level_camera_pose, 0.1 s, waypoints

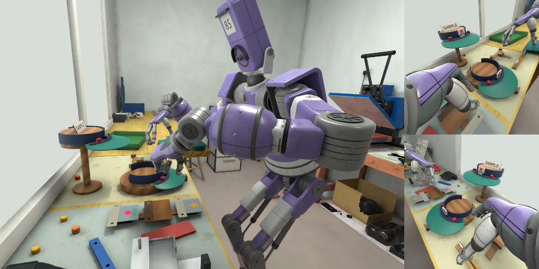R -167 248 908, 30 91 -30, -71 0 -70, 96, tips 15 -12 123, 21 102 125, 4 106 125, -12 107 122. L -85 263 596, 11 91 41, 96 0 -26, 12, tips 15 -27 124, 15 -67 126, 6 -43 74, -10 -40 66. Base. Camera 379, 1 24 97, 100 -4 0
R458562477530591470429500430096t500500500i500500500m500500500r500500500 L479566399511591541596500474012t500500500i500500500m500500500r500500500 B500500500

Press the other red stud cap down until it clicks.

done
